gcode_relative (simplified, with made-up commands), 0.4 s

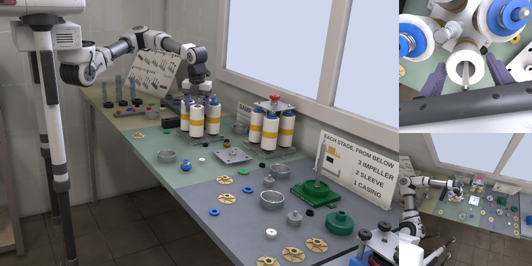R 658 -169 143, 8 7 -99, 70 -71 1, 68. Base. Camera -41 -1379 588, 47 80 -36, 87 -50 4

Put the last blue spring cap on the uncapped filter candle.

G91 G1 X-0.6 Y-1.1 Z33.3
